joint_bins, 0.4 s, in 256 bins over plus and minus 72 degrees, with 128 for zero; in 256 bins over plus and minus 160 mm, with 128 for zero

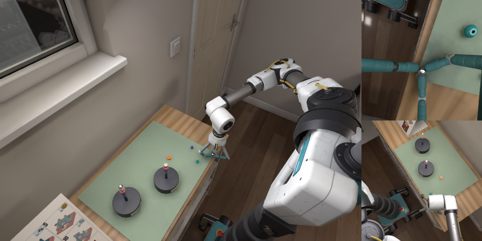R joints 55 61 -88 121 -120 75 -106, 311 -207 852, 0 0 -100, 98 -17 0, 10, tips 0 -12 167, 10 6 167, -10 6 167. Torso joints 488. Camera 155 366 1763, 35 -56 -75, -82 -57 4

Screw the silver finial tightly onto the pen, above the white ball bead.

130 129 130 131 131 131 129 0 128 128 128 128 128 128 128 128 128 128
